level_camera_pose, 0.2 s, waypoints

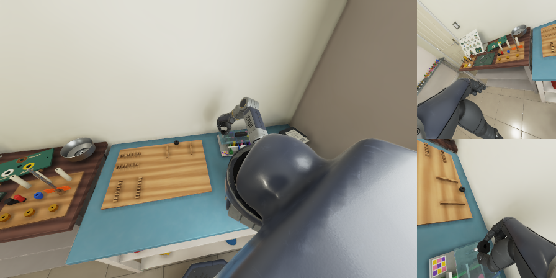R 87 575 657, 1 100 0, -79 0 62, 14, tips 16 27 124, 15 66 125, 7 45 63, -10 43 56, -22 42 51. L -497 319 -193, 0 100 0, 79 0 -62, 96, tips 15 12 123, 21 -106 124, 4 -106 125, -13 -107 122, -28 -104 102. Base. Head -52 44. Camera 693, 0 70 72, 100 0 0
R522644414501600500421500562014t500500500i500500500m500500500r500500500l500500500 L376580202500600500579500438096t500500500i500500500m500500500r500500500l500500500 B500500500 E500500

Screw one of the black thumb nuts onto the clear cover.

R522644414501600501421500562000t501511498i501490497l501499501
